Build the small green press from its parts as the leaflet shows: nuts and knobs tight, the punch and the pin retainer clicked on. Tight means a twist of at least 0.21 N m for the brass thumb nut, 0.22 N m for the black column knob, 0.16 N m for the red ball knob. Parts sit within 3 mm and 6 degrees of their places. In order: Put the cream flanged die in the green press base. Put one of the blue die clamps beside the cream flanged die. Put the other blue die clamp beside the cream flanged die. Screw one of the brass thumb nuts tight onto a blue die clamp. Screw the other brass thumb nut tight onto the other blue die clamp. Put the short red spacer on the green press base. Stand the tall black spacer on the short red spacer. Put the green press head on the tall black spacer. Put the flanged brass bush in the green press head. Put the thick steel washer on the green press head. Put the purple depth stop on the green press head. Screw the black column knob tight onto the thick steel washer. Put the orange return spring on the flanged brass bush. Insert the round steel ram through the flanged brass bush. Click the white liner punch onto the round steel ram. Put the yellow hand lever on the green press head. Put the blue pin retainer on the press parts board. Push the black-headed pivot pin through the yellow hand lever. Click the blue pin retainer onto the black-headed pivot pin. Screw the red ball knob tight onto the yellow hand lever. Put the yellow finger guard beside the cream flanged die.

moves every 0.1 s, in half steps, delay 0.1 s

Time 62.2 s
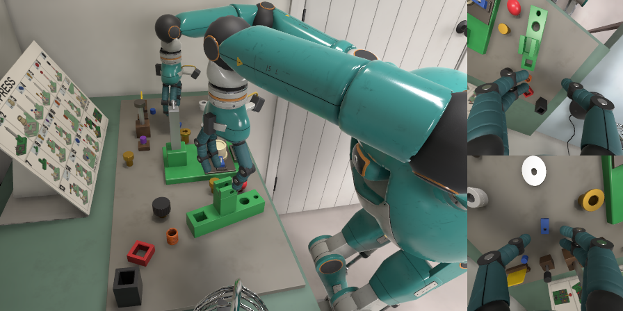C537 R461629480501600499488499401046t500468645i512531646m488531647e526571516 L501598368500600500567500426051t500535646i512466647m488466647e556542316

hold
hold
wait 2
R500518500500506502500t500505500i500496500m500495500
R500538500500510502500
R500548500i500496500m500495500
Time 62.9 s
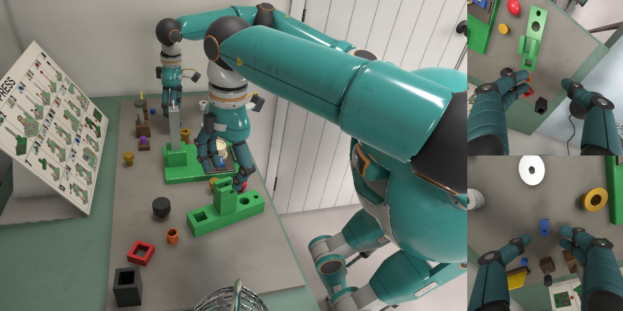C537 R461632480500600499486499401042t500470645i512529646m488529647e526572517 L501598368499600500567500426051t500535646i512466647m488466647e556542316

R498544500500502500500t500504500i500496500m500496500
R500534500t500504499m500497499
R500522500t500502500m500498500
Rt500504499i500497499m500496499
Rt500509498i500493499m500492499
